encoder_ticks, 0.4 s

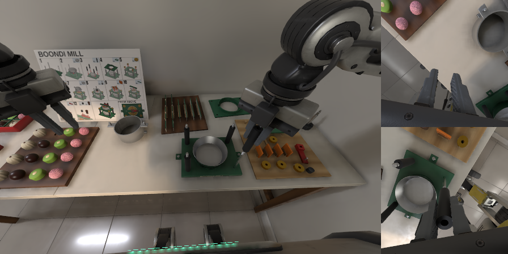R joints 98 53 -81 135 -75 98 -46, 295 -170 1045, 0 0 -100, -78 -63 0, 19. L joints 137 70 -123 124 -72 91 -96, 341 290 1061, 0 0 -100, 57 -82 0, 22. Torso joints 425. Base. Camera 118 -4 1295, 66 -4 -75, -6 -100 0
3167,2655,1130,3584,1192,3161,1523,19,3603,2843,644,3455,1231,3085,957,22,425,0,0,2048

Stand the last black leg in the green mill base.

3145,2661,1117,3591,1162,3145,1524,0,3603,2843,644,3455,1231,3085,956,22,425,0,0,2048
